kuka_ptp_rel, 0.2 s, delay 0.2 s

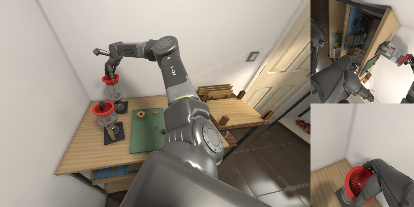R joints -55 126 40 59 116 -44 27, 606 -516 1155, 12 23 -97, 90 -44 0, 96, tips 15 -19 120, 20 105 125, 4 104 125, -12 100 122, -27 97 106. L joints -18 29 -13 115 100 -59 78, 257 46 950, -4 -91 41, -30 41 86, 96, tips 15 12 123, 21 -106 124, 4 -106 125, -13 -107 122, -28 -104 102. Torso joints 380. Base. Head -63 41. Camera 30 -77 1481, 35 -68 -65, -89 -46 0

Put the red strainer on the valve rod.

R: PTP_REL {A1 -0.08, A2 -0.21, A3 -0.27, A4 0.61, A5 -0.30, A6 0.57, A7 0.43}
R: GRIP(92.8)
